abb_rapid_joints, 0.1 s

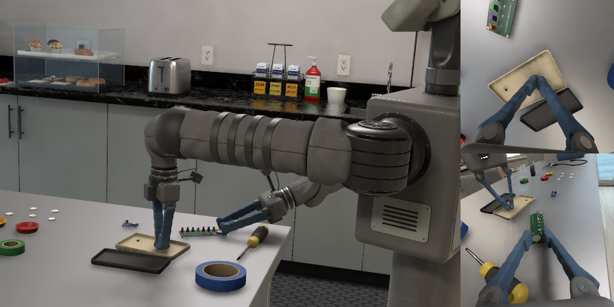R joints 63 57 -96 105 -30 -5 -79, 591 -128 25, 60 70 -38, 76 -65 0, 24. L joints 91 14 -109 65 124 -87 -43, 632 74 20, 0 0 -100, -88 48 0, 0. Camera -397 1285 615, 56 -80 -22, -81 -58 5
T_ROB_R: MoveAbsJ [63.2,56.7,-96.2,105.2,-29.9,-5.0,-78.7], vmax, fine, tool0;
T_ROB_R: g_MoveTo 24.0;
T_ROB_L: MoveAbsJ [90.7,13.8,-109.1,65.3,124.1,-86.9,-43.1], vmax, fine, tool0;
T_ROB_L: g_MoveTo 0.0;

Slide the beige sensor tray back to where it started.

T_ROB_R: MoveAbsJ [78.7,51.6,-114.8,110.5,-10.1,-25.8,-75.1], vmax, fine, tool0;
T_ROB_L: MoveAbsJ [90.2,13.7,-109.3,65.0,123.5,-86.0,-43.5], vmax, fine, tool0;
T_ROB_L: g_MoveTo 0.3;
